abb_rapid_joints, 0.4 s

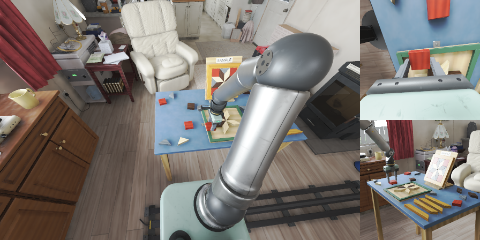R joints 28 21 17 125 -10 35 -93, 435 -91 78, 0 0 -100, 100 -2 0, 54. Torso joints 463. Base. Camera 8 142 688, 62 -6 -78, -10 -99 0
MoveAbsJ [27.5,21.4,16.5,124.7,-10.2,35.2,-92.6], vmax, fine, tool0;
g_MoveTo 53.6;
Set_torso [463.2];
Set_base [0.0,0.0,0.0];

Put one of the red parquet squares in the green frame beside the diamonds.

MoveAbsJ [34.7,23.8,15.4,123.0,-10.8,34.5,-101.7], vmax, fine, tool0;
g_MoveTo 49.7;
Set_base [0.0,-0.2,0.0];
